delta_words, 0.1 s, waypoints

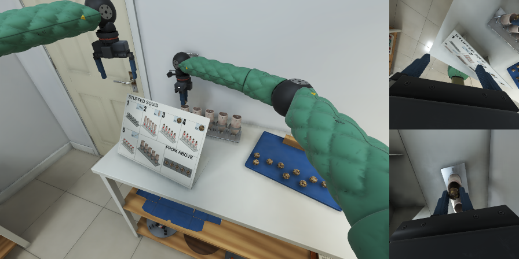R -55 471 815, 1 100 -1, 34 0 94, 26. L -294 262 653, 0 100 0, 100 0 0, 110. Base. Camera 636, 0 63 77, 100 0 0

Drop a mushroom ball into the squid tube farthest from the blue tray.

R right 2 down 16 tipaway 0 close 1 L right 1 tipaway 0 B500500500
